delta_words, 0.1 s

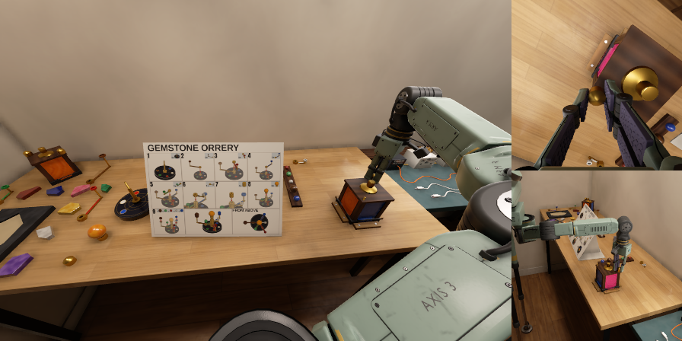R 414 377 455, 0 100 0, -80 0 -60, 22. Base. Camera 515, 0 62 79, 100 0 0

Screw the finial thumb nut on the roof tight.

R right 0 tipaway 0 open 20 B500500500
